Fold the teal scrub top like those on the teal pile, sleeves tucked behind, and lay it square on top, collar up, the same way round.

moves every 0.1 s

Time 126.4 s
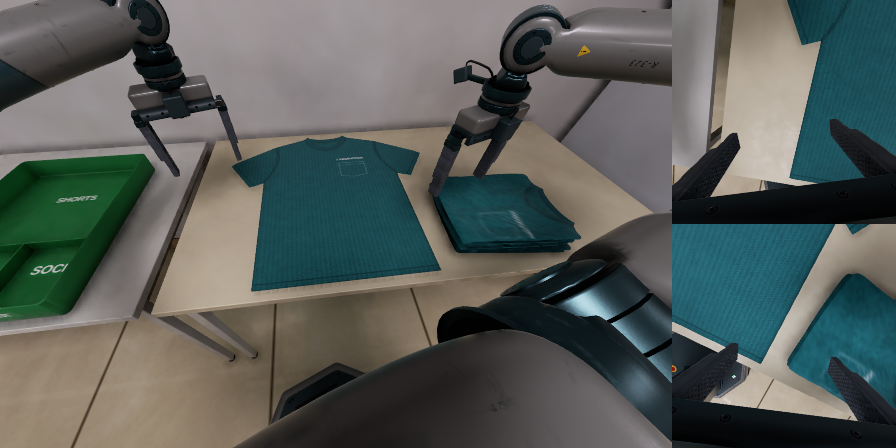C551 R573589355500600500589500545128e646520310 L427584364500600500589500545128e386528291 E474550

R500499498 L500499498
B501500498
B502500491
R500499499 B504501482
B506501473
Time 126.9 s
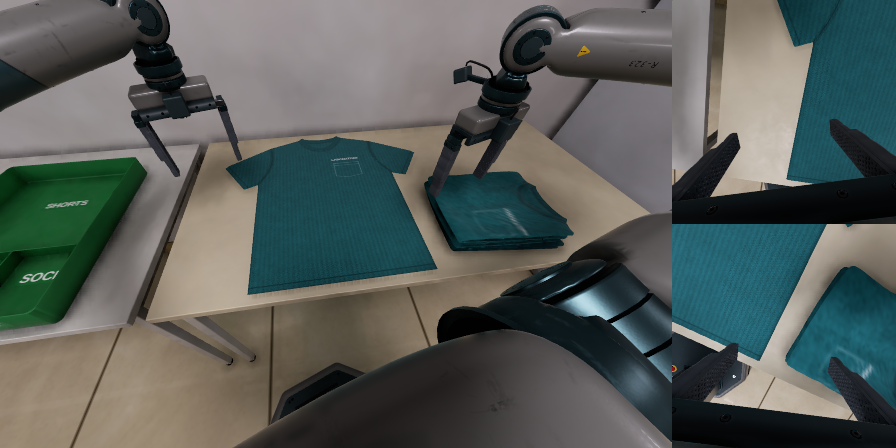C551 R573589355500600500589500545128e646520310 L427584364500600500589500545128e386528291 E474550

B508502464
B510502456
L499499499 B512502448
L499499499 B514502441
B516502434
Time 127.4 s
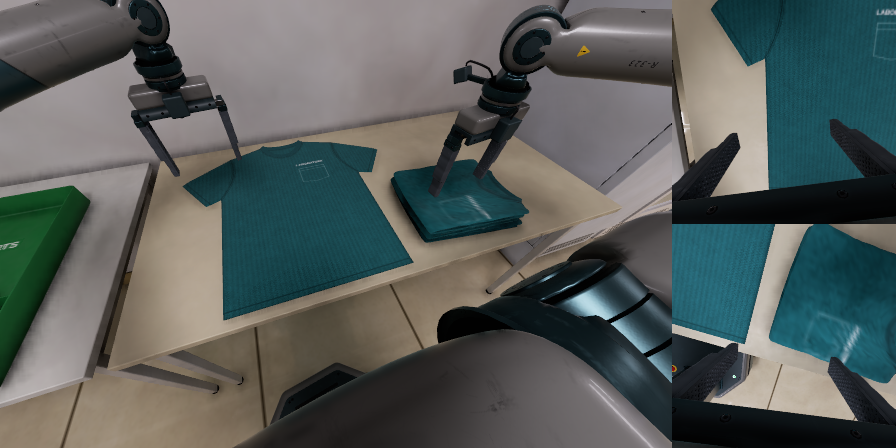C551 R573589355500600500589500545128e644520313 L427584364500600500589500545128e385528287 E474550

B517502428
B518503424
B518503420
B519503417
B520502415
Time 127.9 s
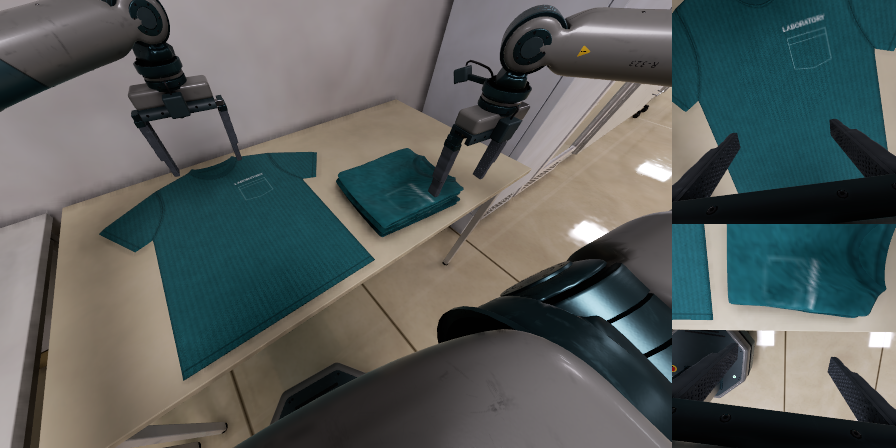C551 R573589355500600500589500545128e644521314 L427584364500600500589500545128e384528286 E474550

B520502414
B520502415
B520503416
B519503418
B518503422
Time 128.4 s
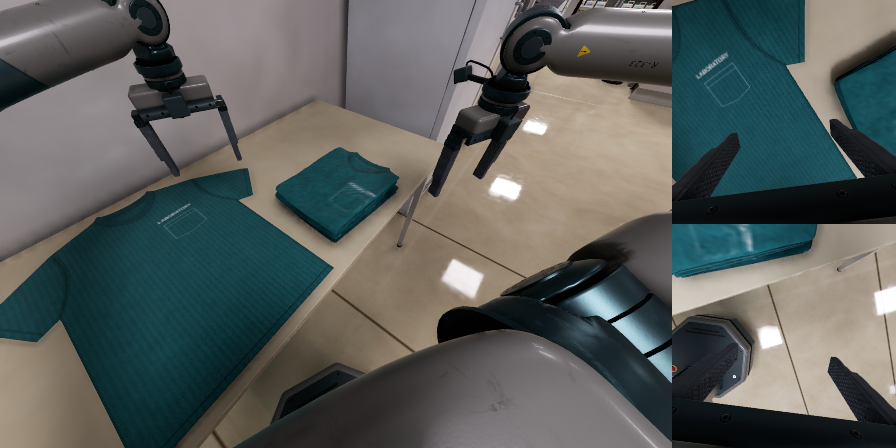C551 R573589355500600500589500545128e644521313 L427584364500600499589501545128e385528286 E474550

B517502426
B516502431
B514502437
B513502444
B511502451
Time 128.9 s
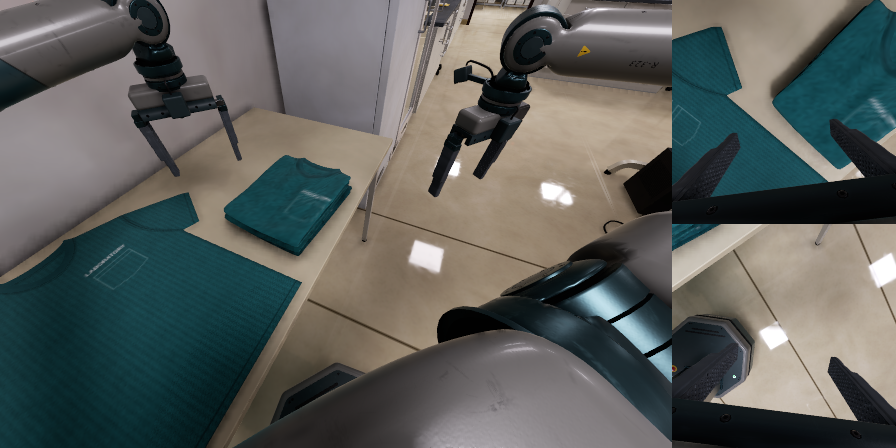C551 R573589355500600500589500545128e645521312 L427584364500600500589501545128e385528288 E474550

B510502460
B507502468
B505501477
B503501486
hold
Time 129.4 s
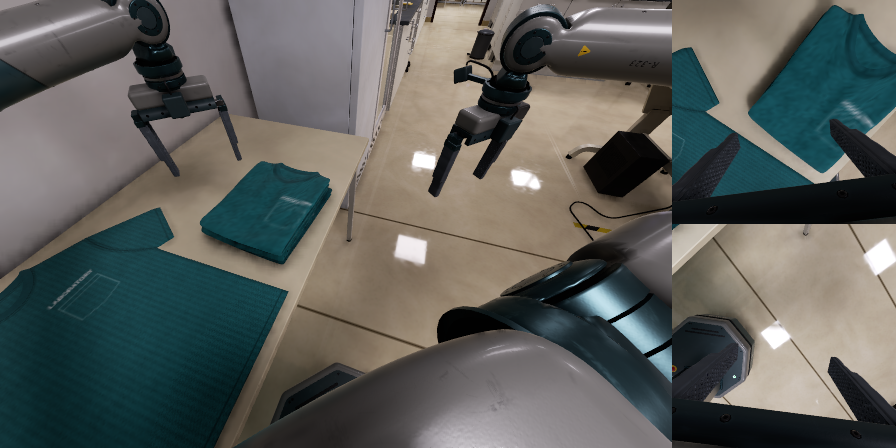C551 R573589355500600500589500545128e646520310 L427584364499600500589501545128e386528290 E474550

hold
hold
hold
hold
E504500
E522501
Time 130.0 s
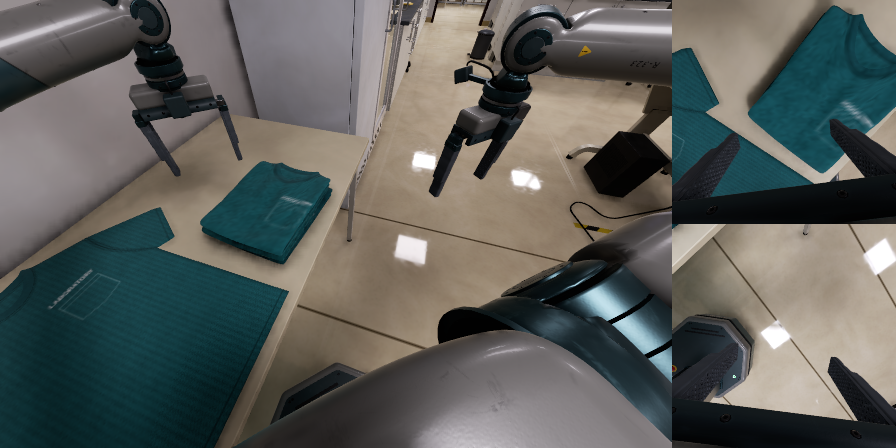C551 R574589354500600500590500545128e646520309 L428584365500600500590500544128e386528292 E474550

E552502
E587503
E616504
E633505
E633505
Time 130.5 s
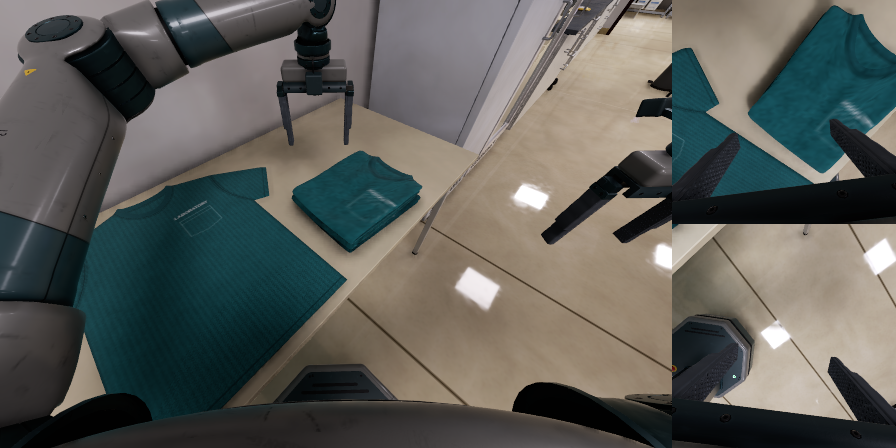C552 R625589305500600500600500496128e667520231 L503583385500600500600500495128e431527341 E503551

E618504
E589503
hold
hold
hold
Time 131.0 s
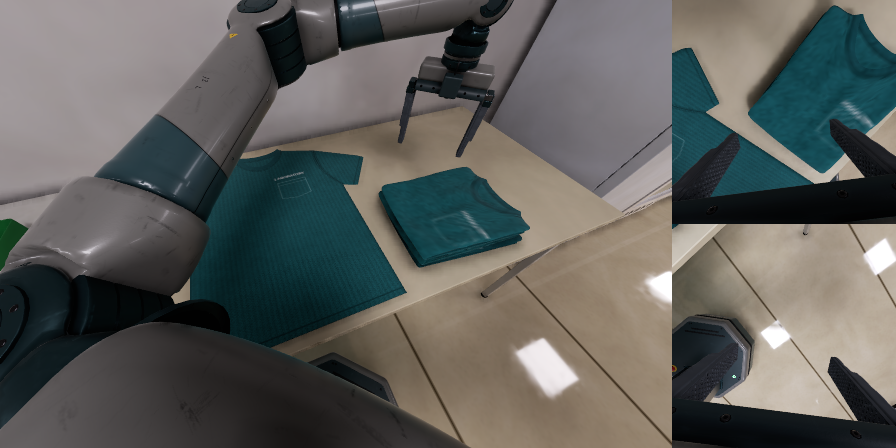C552 R644589255500600500591500459128e655520171 L560583375500600500591500459128e477527361 E525552

hold
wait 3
L496500501
L494501503500499500497
L489504506501498500500
L484506510501496500494
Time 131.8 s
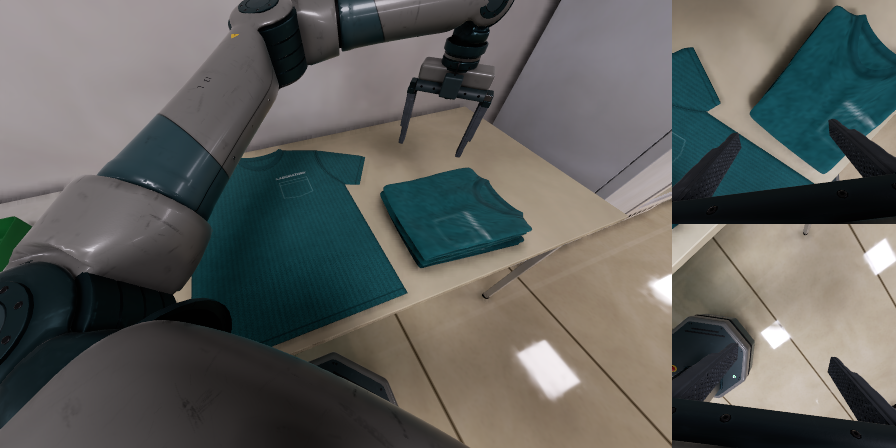C552 R644589255500600500591500459128e655520170 L560583375499600500591501459125e476528362 E525552

L479508513501495500500
L474510517501494500495
L469513520501493500500
L465515523502492500494
L461516526502491500500e467509506
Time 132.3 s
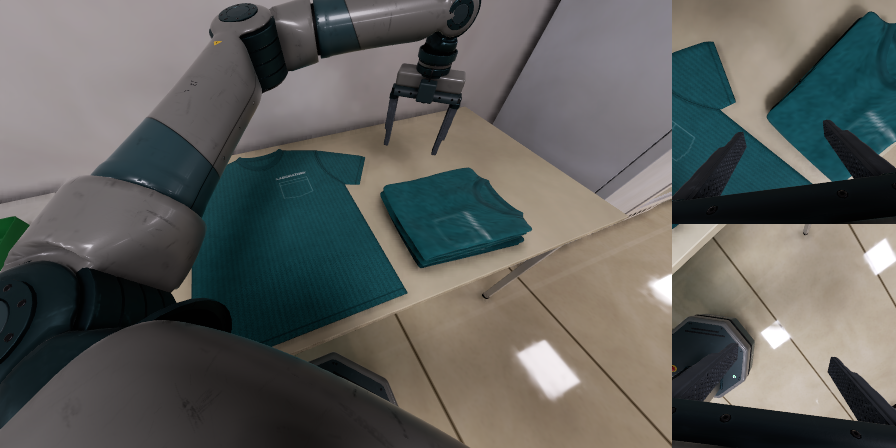C552 R644589255500600500591500459128e655520170 L549589383499600502595501468110e466531364 E525552

L458517528502490499493e466508506
L455518530503490499500
L453520532503489500493
L451521533503489500500
L450522535503488500493
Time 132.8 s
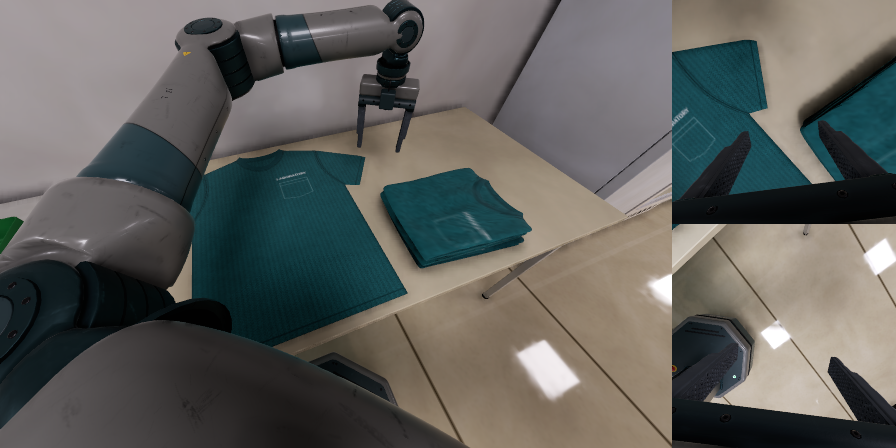C553 R644589255500600500591500459128e655520170 L530597396499600506598502482096e450536366 E525552

L448522536503488500500e464514500
L447523536503487500493e464511498
L446523536503487500500
L446523537503487500493
L446523536503488500500
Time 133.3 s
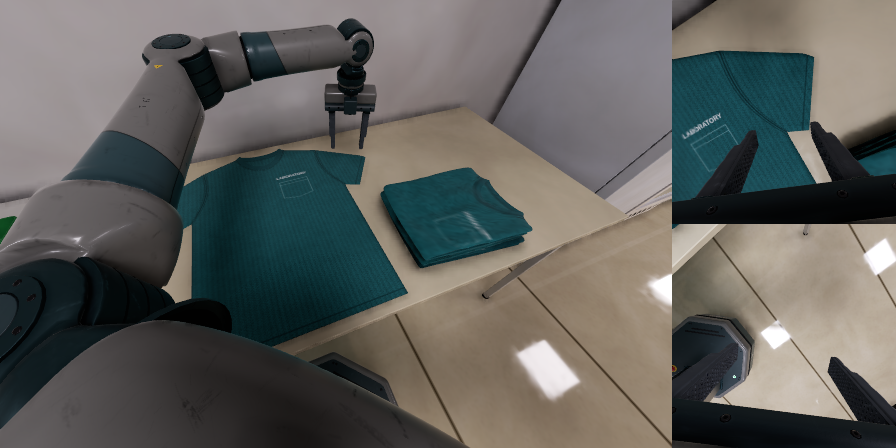C553 R644588255500600500591500459128e655520170 L509607411498600509600502501075e434540365 E525552

L447523536503488500493
L449522534503488500500e477512496
L451521534503488500495e479510495
L452520532503489500500e484509497
L455519530503490500495
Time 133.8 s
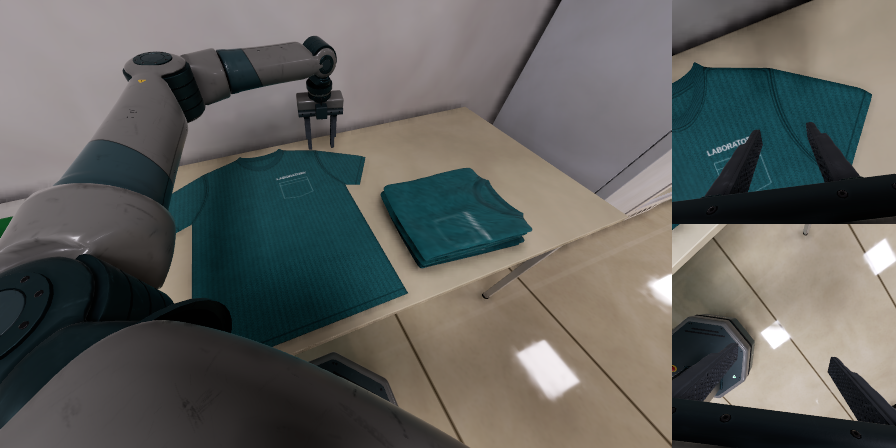C553 R645589255500600500591500459128e655520170 L487617426496599512598501519063e424546363 E525552

L458517528503491500500
L461516526503491500496
L465515523503492500500
L469513521503493500497
L474511517502494500500
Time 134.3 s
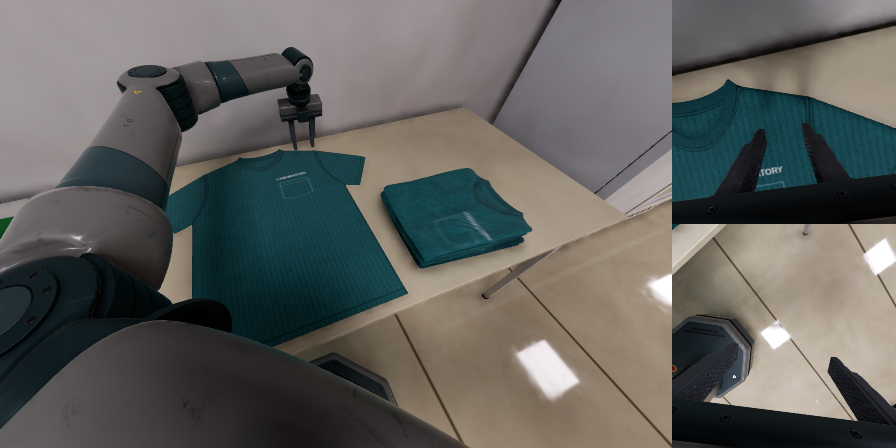C553 R645589255500600500591500459128e656520170 L471624437495599515595500531051e419550362 E525552

L478508514501495500500
L484505510501496500500
L489503507501497500500
L494502503
hold
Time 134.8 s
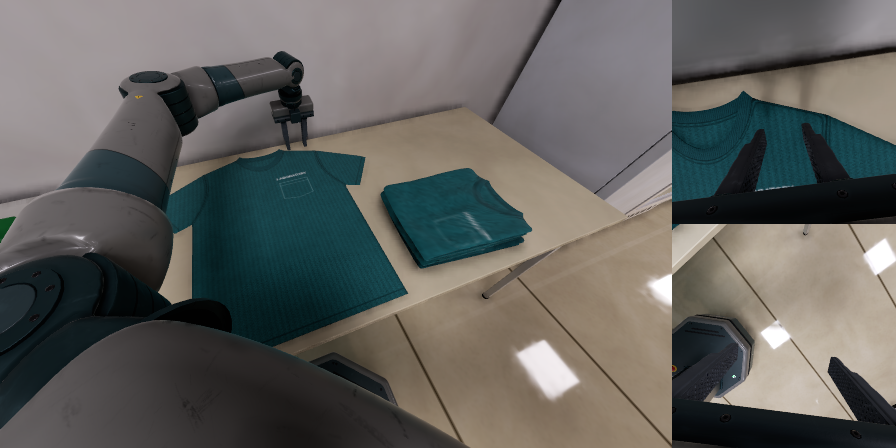C553 R645589255500600500591500459128e656520170 L465627441494599516593500536051e419552362 E525552

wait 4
L499498499
hold
hold
hold
R499500499500501500500 L500499499
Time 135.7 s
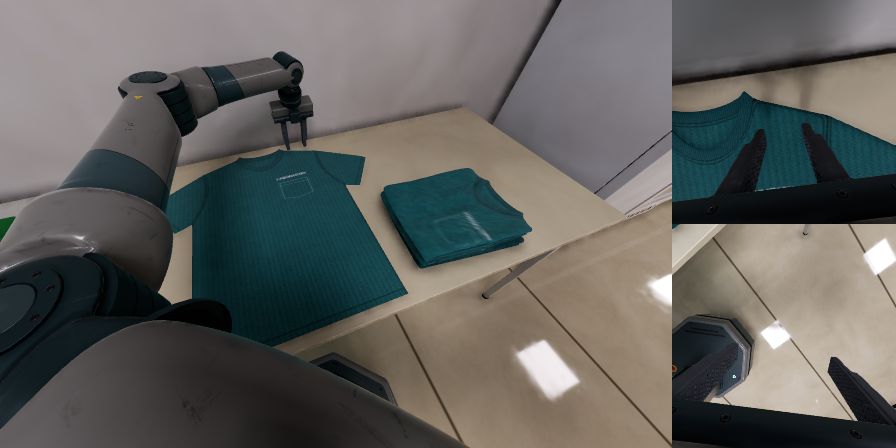C553 R645589255500600500591500459128e656520170 L465627441494599516593500536051e419552362 E525552

R498501499501502501500
R497504500501504502500
R497506500502507503500e502511500
R496508501502509503500e503513500 Le502497502
R494510502502511504500e505520500
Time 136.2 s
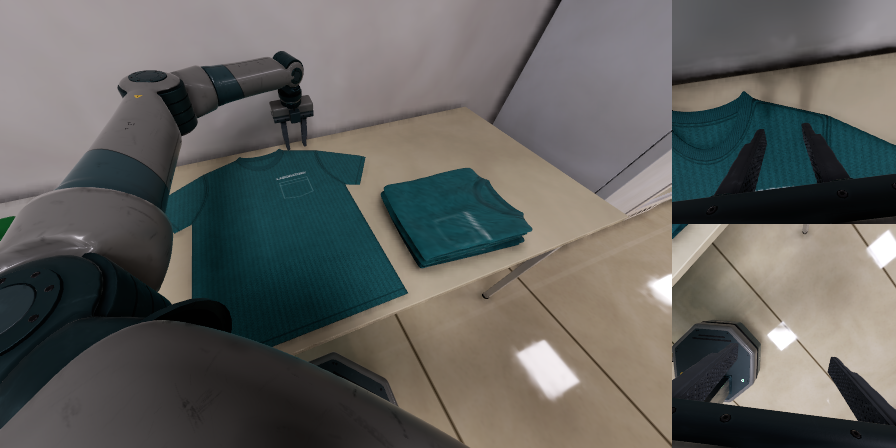C553 R644591255497600502587504451128e656523169 L465627441494599516593500536051e419552362 E525552

R492512503502513505500e506523501
R491514505502515506500e507527501
R490516507502516507500e507529502
R487517509502517508500e507532503
R485518510502519509500e507536505 L499499499
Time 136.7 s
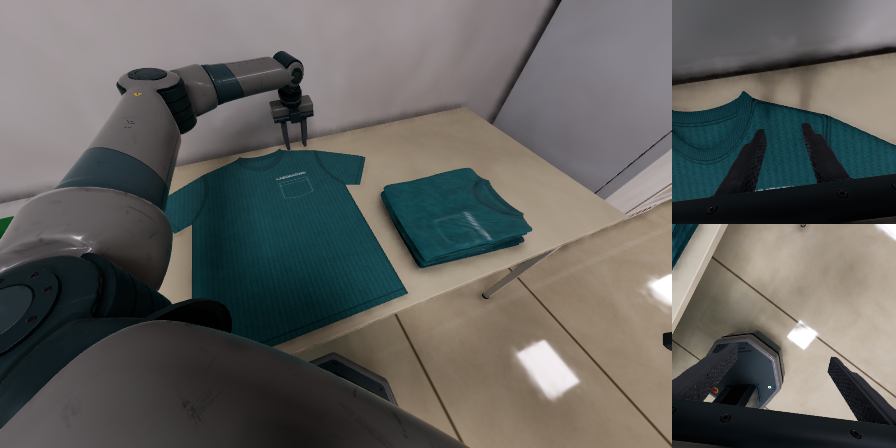C553 R640597258489599506575512435128e658534170 L465627441494599516593500536051e419551362 E525552

R482519513502520510500e507539507
R479520516501521510500e507543509
R475521518500522511500e508548514
R472520522499522512500e509548519
R469519525498522513500e507550524
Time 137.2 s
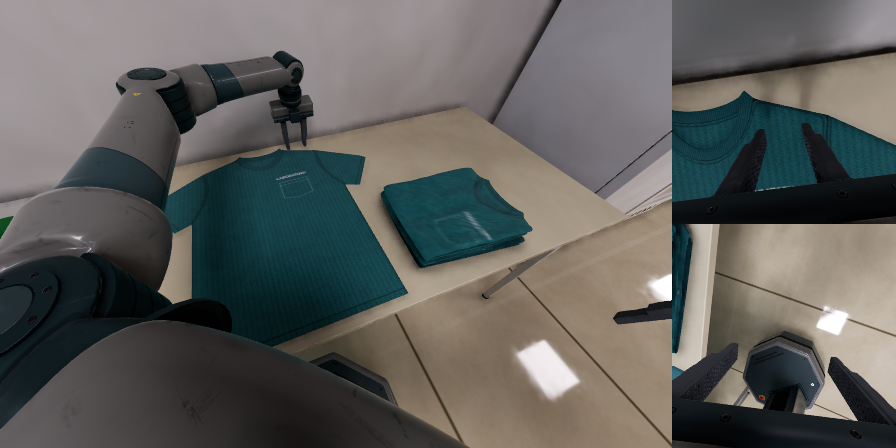C553 R630606266475596512546523414128e661550173 L465626441494599516593500536051e419551362 E525552

R465517528498522514500e506549529
R460517531496522515500e506548533
R457515533495521515500e504547540
R453511535494521514500e503543545
R450509536492520514500e502541549
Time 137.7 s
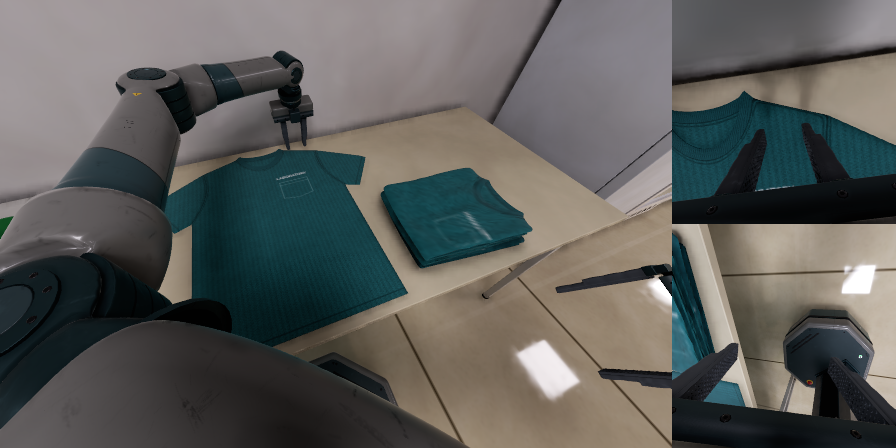C553 R613613279460590516511522403128e663570187 L465626441494598516593500536051e419551362 E525552

R447506536491519513500e500536555
R444503535490518513500e498532559
R441500534489517512500e496527562
R439498532488516510500e493524566
R438495530487515508500e491517570
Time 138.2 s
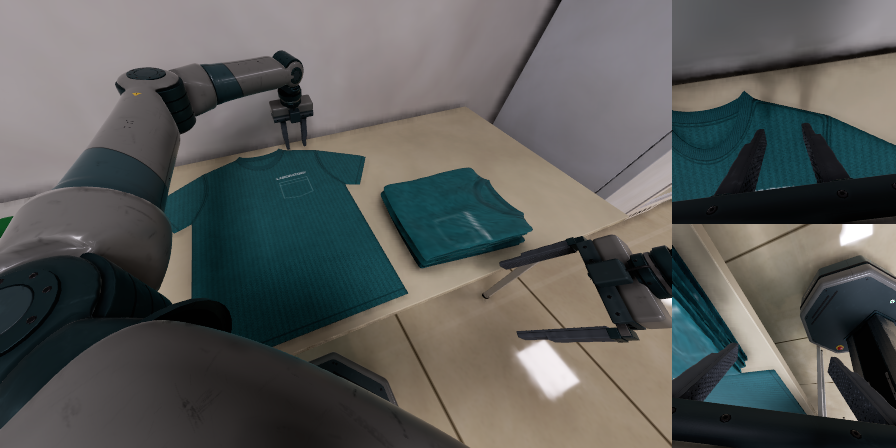C553 R589614294449585513483505402128e662583212 L465626441494599516593500536051e419551361 E525552

R437493527486514507500e489511571
R436492524485514505500e487504572
R437491520485513503500e484499572
R438491516485513501500e481494572
R440491512486513499500e478490570
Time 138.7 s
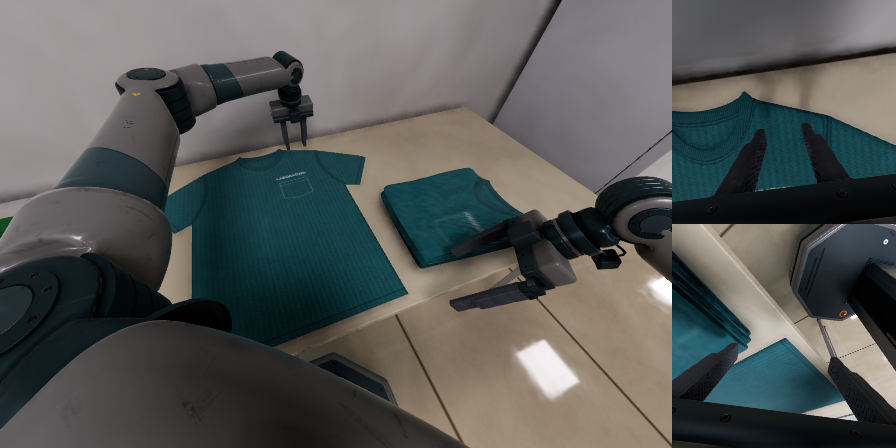C553 R562611303447584504464482408128e656584242 L465627441494599516593500536051e419551361 E525552

R442492508486513497500e476484568
R445493504487512495500e474479566
R448495501487512493500e473474563
R452497498488512492500e470472559
R457498496489513491500e469469554
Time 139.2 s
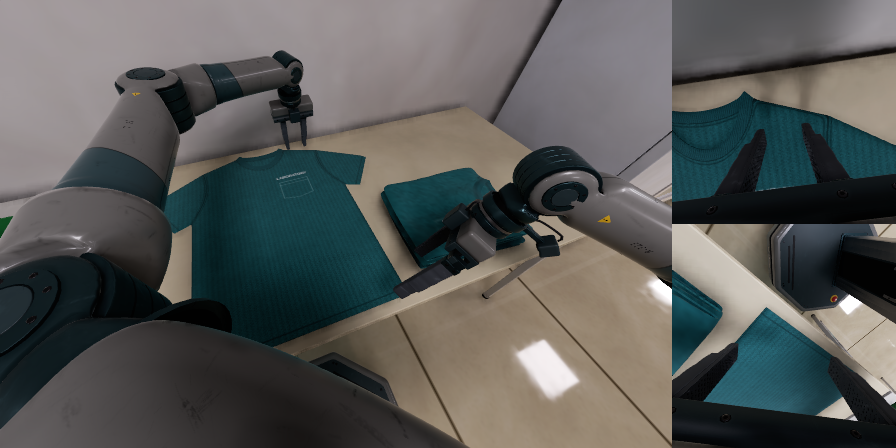C553 R540609305455589496446470421128e645575270 L465627441494599516593500536051e419551361 E525552

R462499494491513490500e466468550
R466501492492513488500e466466547
R471503492494513488500e465466542
R475504491495513488500e465467537
R480505491496513488500e466468532
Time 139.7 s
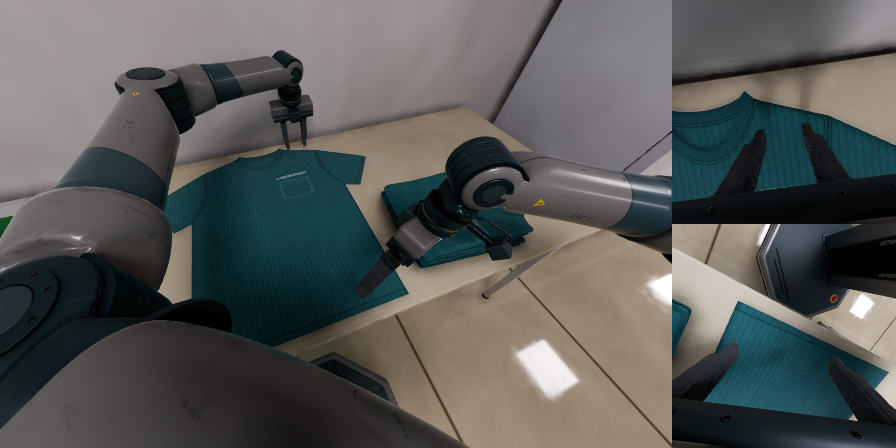C553 R526611302470595494427473437128e630561290 L465627441494599516593500536051e419551361 E525552

R483506491497512488500e466467529
R487507492498512488500e467468526
R490507493500511488500e469468522
R493506494500511489500e470472519
R495506494501510490500e474475515
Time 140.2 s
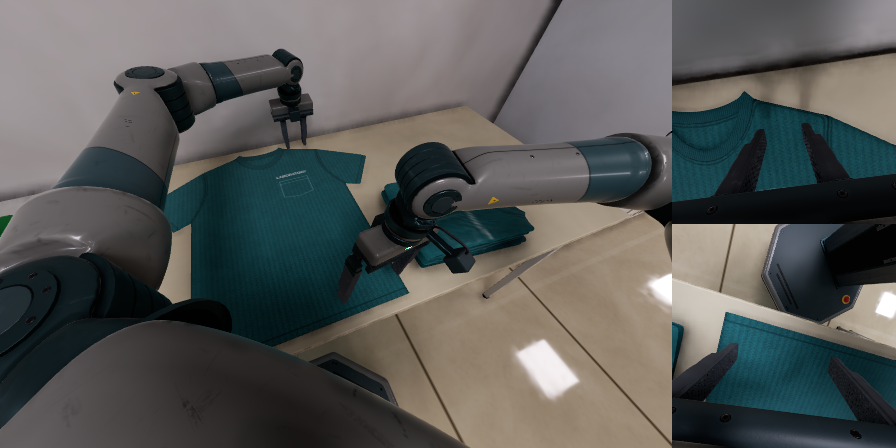C553 R521613299486599496414486451128e616546301 L465626440494599516593500536051e419551361 E525552

R497505495501510491500e474479513
R498506495502508492500e477483511
R499504497502507493500e479484509
R500504497502506494500e483486507
R501503497501505495500e487489505
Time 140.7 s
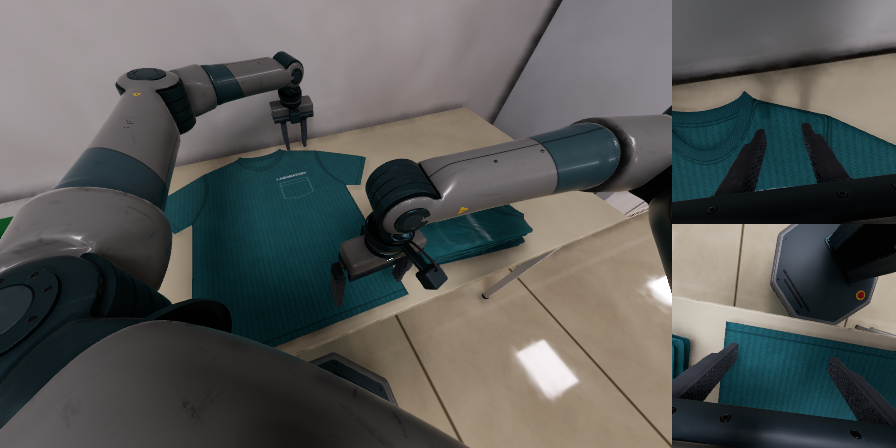C553 R520617298497600499408497461128e606539306 L465627441494599516593500536051e419551361 E525552

R501502498501504496500
hold
hold
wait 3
R500499498
R501499497
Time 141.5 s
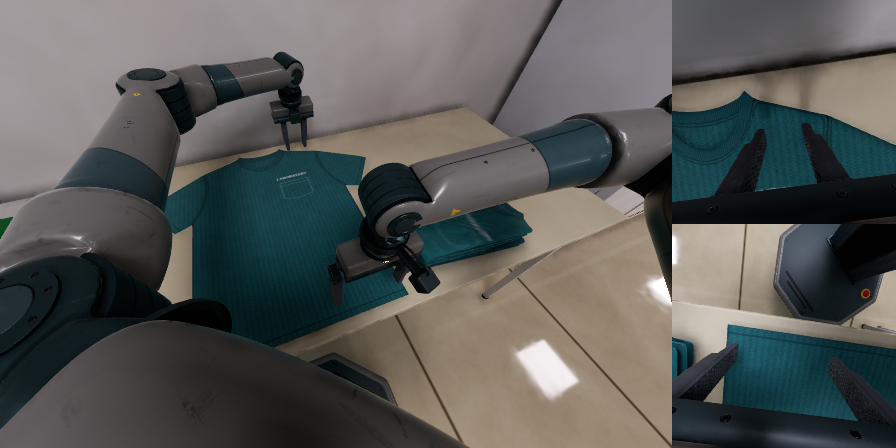C553 R521617298500600500407500464128e604537307 L465627441494599516593500536051e419551361 E525552

hold
hold
R500499498
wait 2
R500500499500500500495
R501502499 L500499499
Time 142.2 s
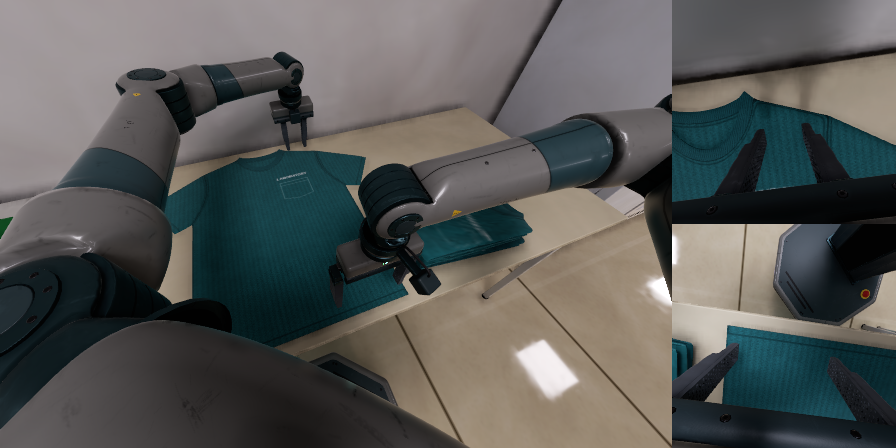C553 R521617297500600500407500464123e603537307 L465627441494599516593500536051e419551361 E525552

R501506499500500500486 L500501499
R501511499 L500504499
R500516499500500500482e500509501 L501507499
R500521499e499514502 L500509499
R500524498501501500483 L500511500500500500503
